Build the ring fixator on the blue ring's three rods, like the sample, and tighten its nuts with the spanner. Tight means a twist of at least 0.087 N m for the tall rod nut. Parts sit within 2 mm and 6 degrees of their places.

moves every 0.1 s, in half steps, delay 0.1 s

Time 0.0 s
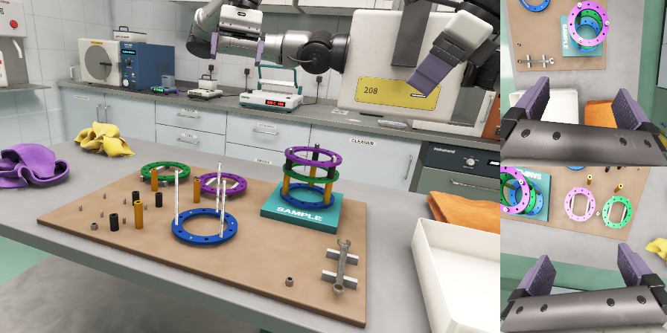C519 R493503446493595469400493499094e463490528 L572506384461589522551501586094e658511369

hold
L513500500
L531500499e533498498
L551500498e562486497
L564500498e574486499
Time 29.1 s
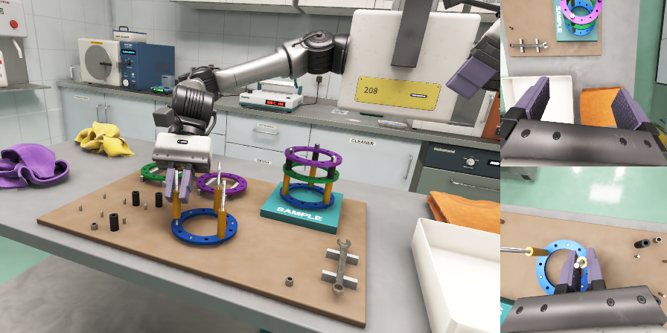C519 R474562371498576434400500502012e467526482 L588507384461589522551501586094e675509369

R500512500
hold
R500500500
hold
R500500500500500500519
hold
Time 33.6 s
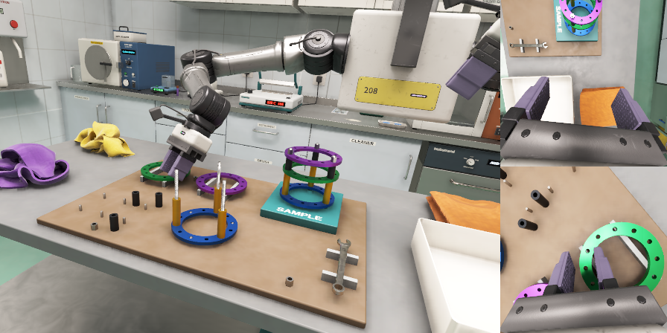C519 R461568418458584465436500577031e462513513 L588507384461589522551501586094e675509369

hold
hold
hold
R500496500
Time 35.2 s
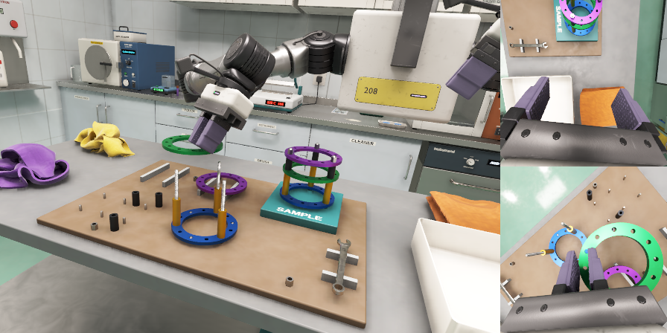C519 R484538383458584465436500577016e469520470 L588507384461589522551501586094e675509369

R545456431e531476416
R540474438e526468432
R529508456e519484458
R519538472
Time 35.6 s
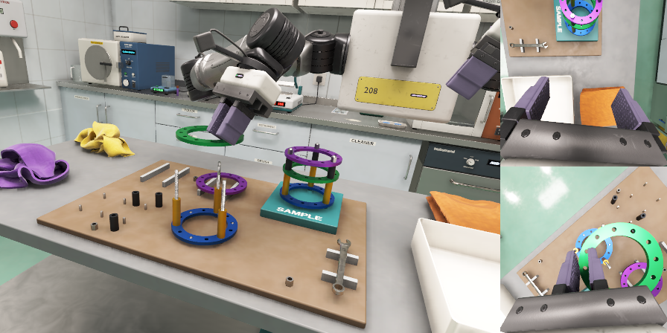C519 R493532370458584465436500577016e474516455 L588506384461589522551501586094e675509369

R510550488
R504542498
R500524500
hold
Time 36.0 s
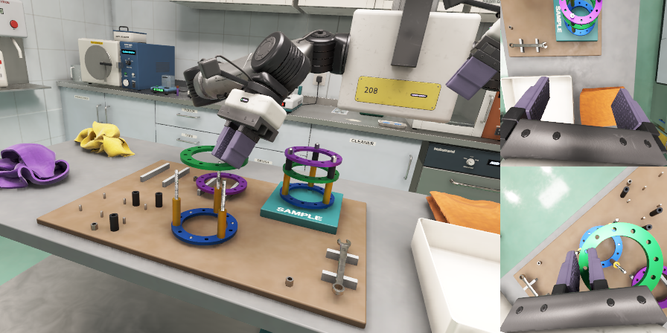C519 R494541368458584465436500577016e476520455 L588507384461589522551501586094e675509369

R500502500
hold
hold
hold
R496502488
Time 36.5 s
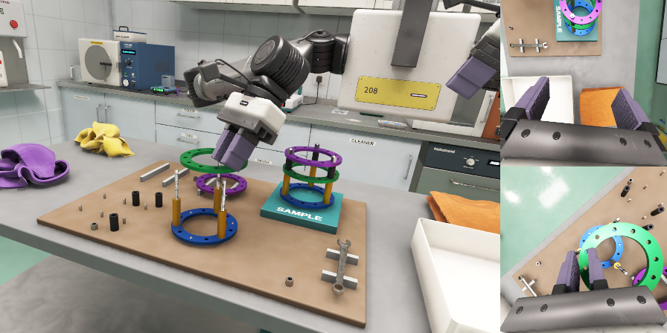C519 R494541368458584465436500577016e476520455 L588507384461589522551501586094e675509369

R492502477
R490502472
R489502474
R493504483500498500500
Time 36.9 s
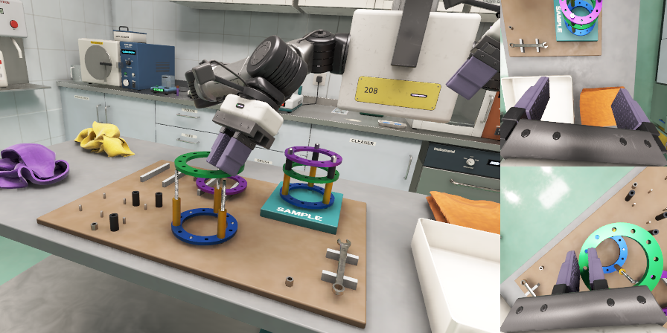C519 R492542363459584465436500577016e478519452 L588507384461589522551501586094e675509369

R499506494
R500508500
R498514501
R498528501
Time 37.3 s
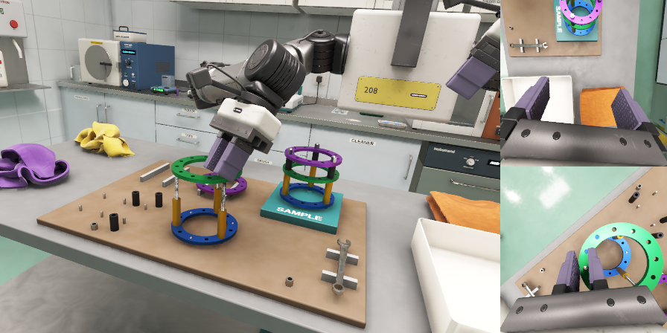C519 R492544362459584464435500576016e478520452 L588507384461589522551501586094e675509369

R500542500
R500548500
R500546500
R500534500
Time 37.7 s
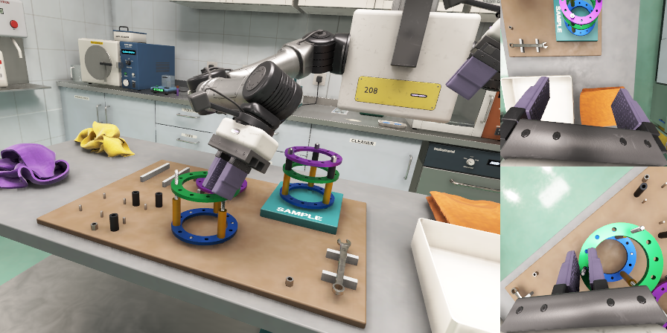C519 R492554362459584464435500576016e479524453 L588507384461589522551501586094e675509369

R500520500
R500510500
hold
hold
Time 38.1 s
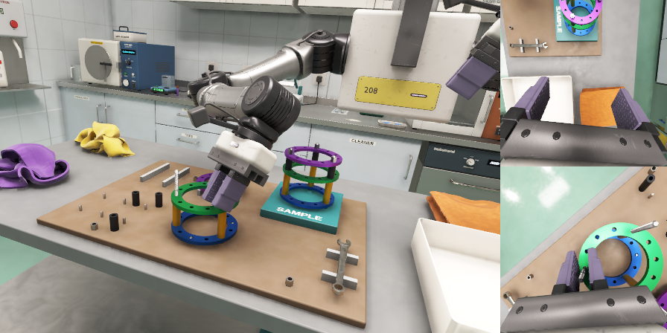C519 R492557362459584464435500576016e479526453 L588507384461589522551501586094e675509369

R500500500500500500514
hold
hold
hold
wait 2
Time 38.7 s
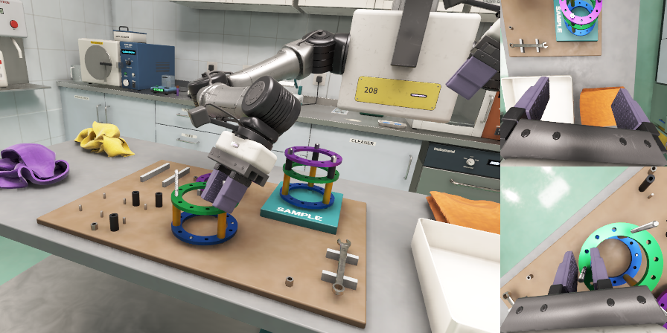C519 R492557362459584464435500576030e479526453 L588507384461589522551501586094e675509369

R500494500
R500464500
R500434500
R496418502
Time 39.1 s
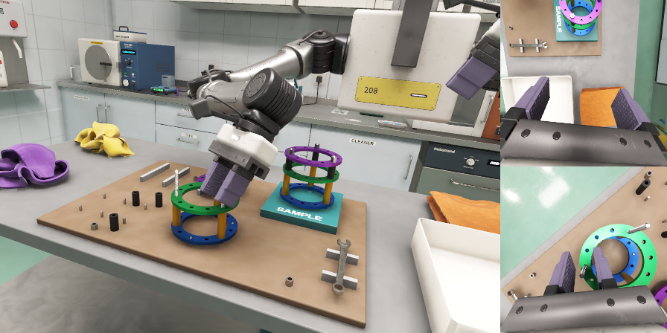C519 R492549362459584464435500576030e478523453 L588507384461589522551501586094e675509369

R490422507
R475450525500502500500
R456484541
R438510558499502503500
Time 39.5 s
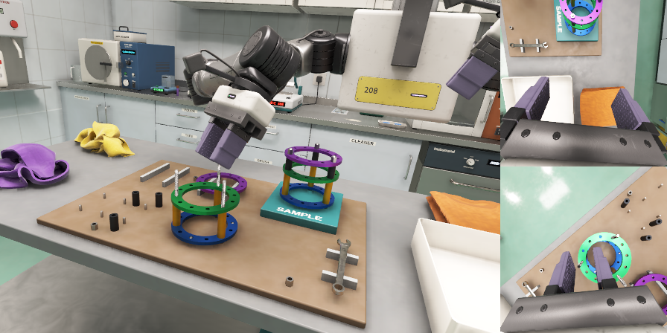C519 R487538367458584465436500577030e474518457 L588506384461589522551501586094e675509369

R425522569497504504500
R419528574497504504500
R419528574497502504500
R425530569499502503500
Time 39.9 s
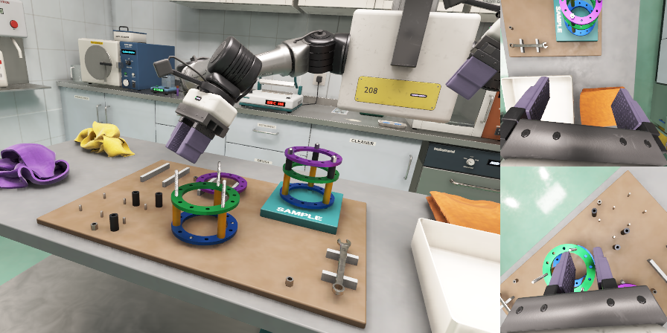C519 R470544382455582464437500578030e466518476 L588506384461589522551501586094e675509369

R438536558499502503500
R460554537e489498549
R481570519
R494566505500502500500
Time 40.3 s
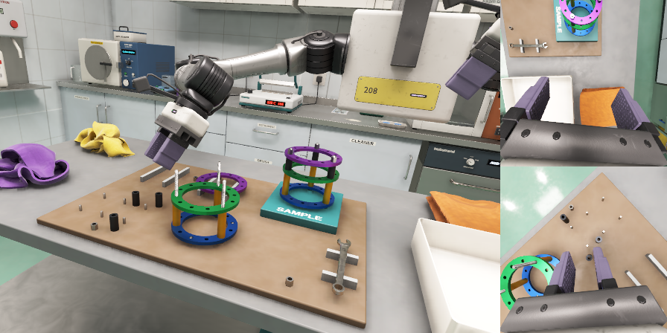C519 R460555391454581464438500578030e463518487 L588507384461589522551501586094e675509369

R498550501
R500528500
hold
hold
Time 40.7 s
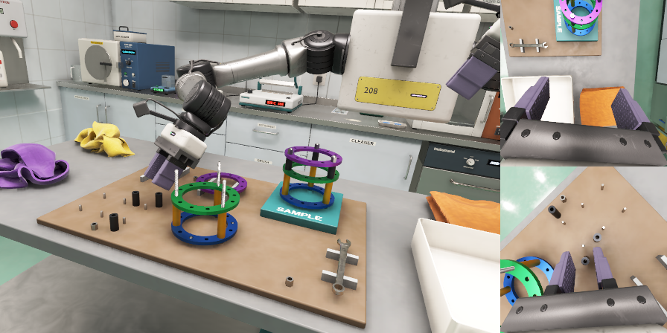C519 R460562391454581464439500579030e464521488 L588506384461589522551501586094e675509369

hold
R502518499
R501538497
R502542499
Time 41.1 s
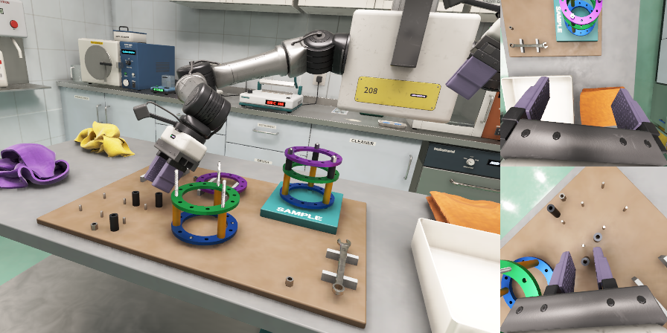C519 R460566391454581464439500579030e465522487 L588507384461589522551501586094e675509369

R500532500
R498518501
hold
R500500500
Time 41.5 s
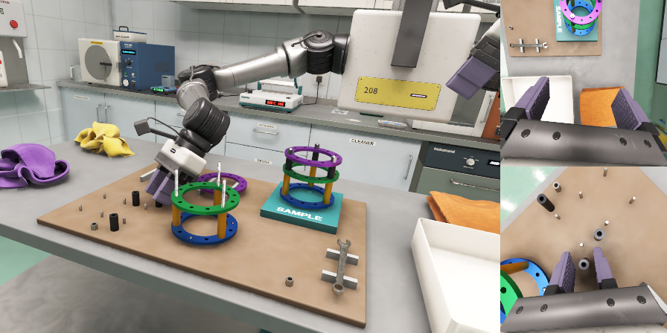C519 R460570391454581464439500579030e465524487 L588507384461589522551501586094e675509369

R500500500500500500495
hold
hold
R500500500500500500495
hold
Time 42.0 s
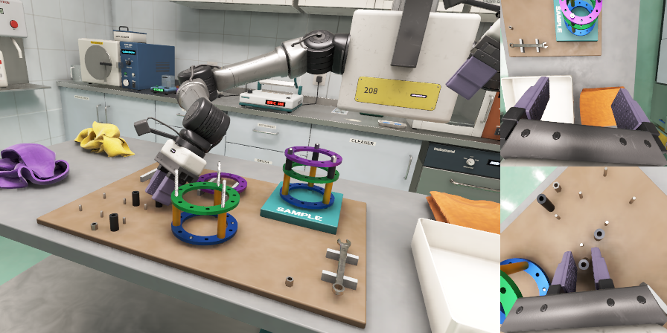C519 R460570391454581464439500579021e465524487 L588507384461589522551501586094e675509369

R500500500500500500495
hold
R500500500500500500495
hold
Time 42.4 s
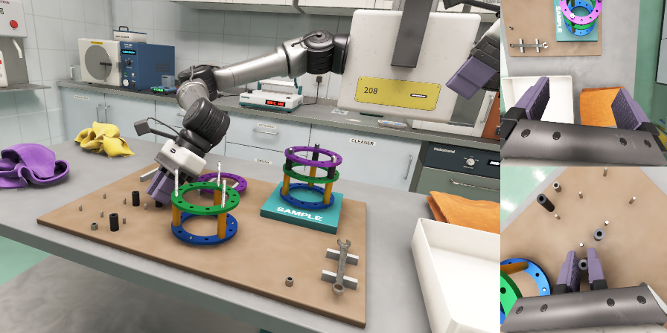C519 R460570391454581464439500579013e465524487 L588507384461589522551501586094e675509369

hold
R500496500
R502472499500496500496
R506444499500492500500
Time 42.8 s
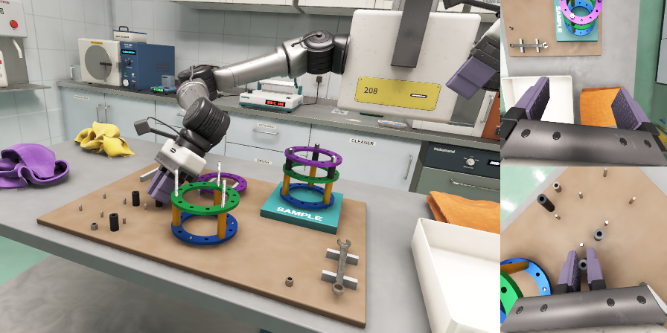C519 R460568391454581464438500578013e465523488 L588507384461589522551501586094e675509369

R519424497500488500500
R536420495500486500500
R557426493500484500500
R573438493500482500500
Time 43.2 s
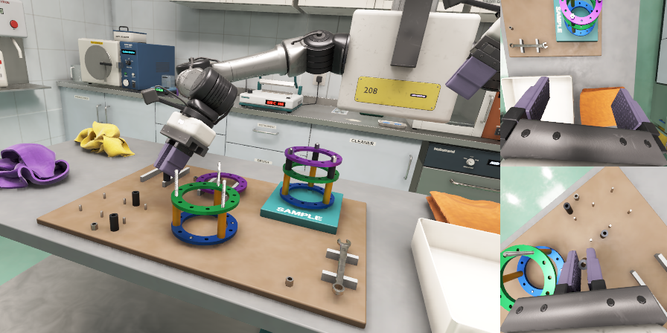C519 R468552390458581459430500571013e463518487 L588507384461589522551501586094e675509369

R581446491500482500500e500486478
R583450490500482500500
R577456491500482500500
R566464492500484500500
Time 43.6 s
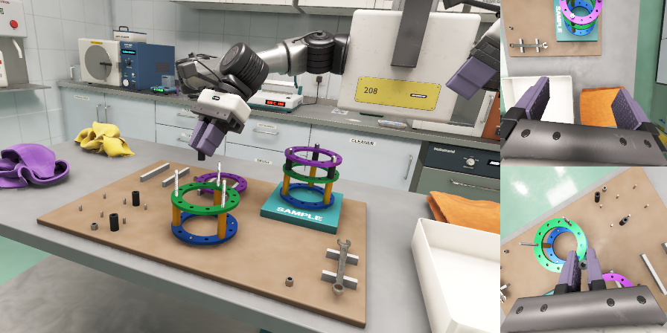C519 R485541388464581453421500561013e464516481 L588507384461589522551501586094e675509369

R545486495502488499500
R523506497500492500500
R509512500
hold
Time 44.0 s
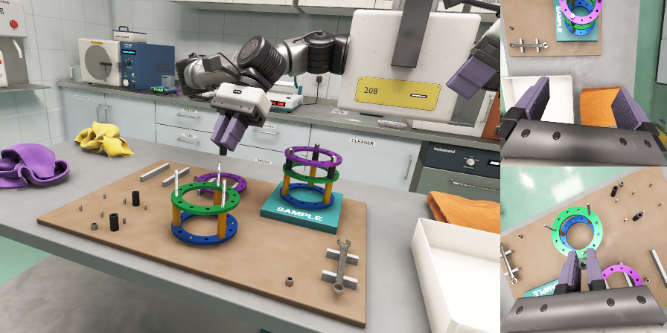C519 R492540388466581451417499556013e465517479 L588507384461589522551501586094e675509369

hold
hold
R493504486501500497500
R489506474
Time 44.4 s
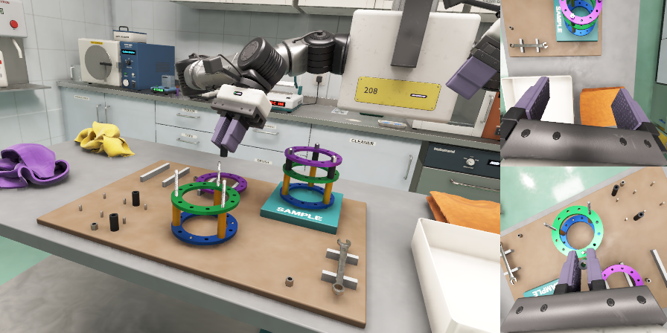C519 R491540387467581451417500556013e465517478 L588507384461589522551501586094e675509369

R492506480
R496506493
R501510502
R501514502
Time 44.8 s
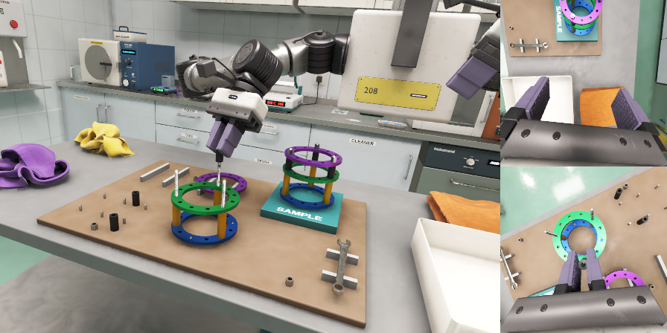C519 R490542384467581452417500556013e466518477 L588507384461589522551501586094e675509369

R500526500
R500538500
R500544500
R500540500
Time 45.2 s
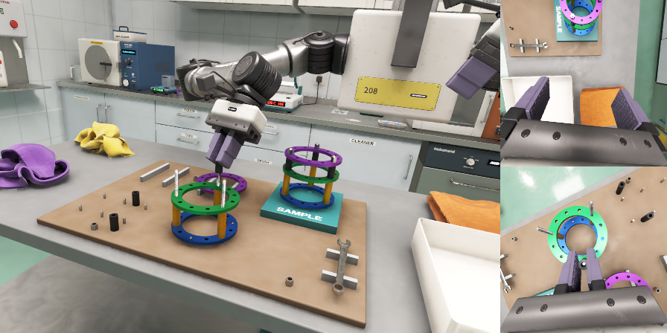C519 R490549384468581452417500556013e466521478 L588507384461589522551501586094e675509369

R500530500
R500518500
R500508500
hold
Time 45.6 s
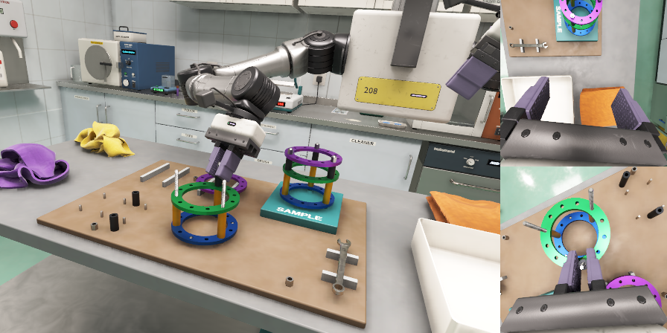C519 R490553384467581451417500556013e467523479 L588506384461589522551501586094e675509369

hold
R500502500500500500517
hold
hold
R500500500
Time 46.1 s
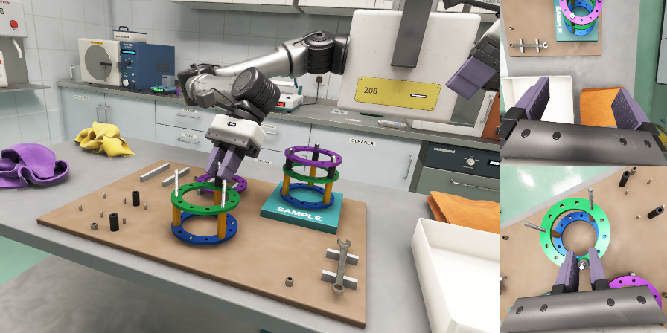C519 R490554384467581451417500556027e467523479 L588507384461589522551501586094e675509369

hold
hold
R500482500
R500450500
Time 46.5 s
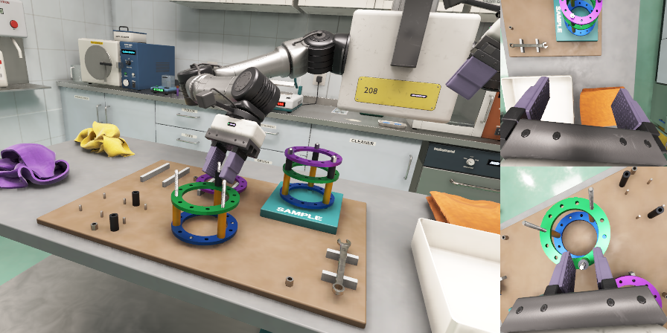C519 R490552384468581451417500556030e467522478 L588507384461589522551501586094e675509369

R492432497e492468493
R481438494500498500500e490466498
R460462487498496501500
R433492481498494501500
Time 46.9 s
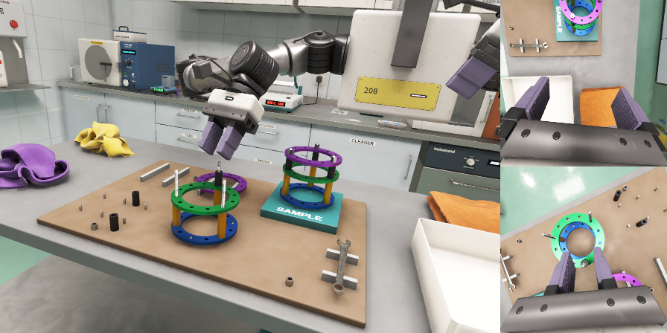C519 R486540383468581450416501555030e465516478 L588506384461589522551501586094e675509369

R412512474498490501500
R401520471498488501500
R396520469496490502500
R396520469496490502500
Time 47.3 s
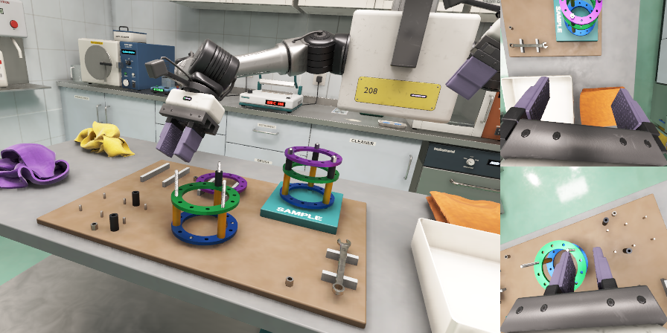C519 R465544377471580447413501549030e464516481 L588507384461589522551501586094e675509369

R412524474498490501500
R438530481498494501500
R462544484
R480562479499498503500
